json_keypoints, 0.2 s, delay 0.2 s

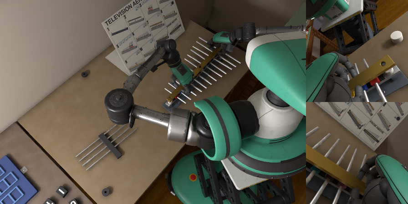R 500 -70 873, 0 1 -100, 87 49 1, 9, tips 17 30 107, 18 62 108, 6 45 63, -10 43 56, -22 42 51. L 359 172 872, 0 0 -100, 87 50 0, 9, tips 18 -30 106, 18 -63 108, 6 -45 63, -10 -43 56, -22 -42 51. Base. Camera -168 480 1835, 46 -16 -87, -32 -95 0
{"right": {"points": [500.3, -71.4, 992.9, 487.9, -77.5, 872.9, 513.1, -63.2, 873.0], "thumb": [17.3, 29.5, 106.9], "index": [17.8, 62.1, 108.2], "middle": [6.3, 44.8, 62.8], "ring": [-10.4, 42.6, 56.0], "little": [-22.0, 42.0, 51.1]}, "left": {"points": [359.9, 171.9, 992.1, 371.8, 179.2, 872.1, 347.1, 165.0, 872.1], "thumb": [17.9, -30.2, 106.4], "index": [18.3, -62.9, 107.5], "middle": [6.4, -44.7, 62.8], "ring": [-10.3, -43.2, 55.6], "little": [-21.9, -41.9, 50.5]}, "base": [0.0, 0.0, 0.000]}

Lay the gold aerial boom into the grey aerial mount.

{"right": {"points": [499.8, -71.0, 984.5, 491.2, -75.0, 864.5, 508.6, -65.1, 864.5], "thumb": [18.2, 37.4, 102.0], "index": [19.8, 50.4, 102.2], "middle": [6.3, 44.7, 62.5], "ring": [-10.7, 42.6, 55.8], "little": [-21.3, 41.2, 51.8]}, "left": {"points": [359.5, 172.3, 983.9, 367.8, 177.6, 863.9, 350.4, 167.6, 863.9], "thumb": [18.5, -40.2, 101.6], "index": [19.9, -52.8, 102.3], "middle": [6.4, -44.7, 62.7], "ring": [-10.1, -42.6, 55.7], "little": [-21.4, -41.4, 50.9]}, "base": [0.0, -0.1, -0.001]}
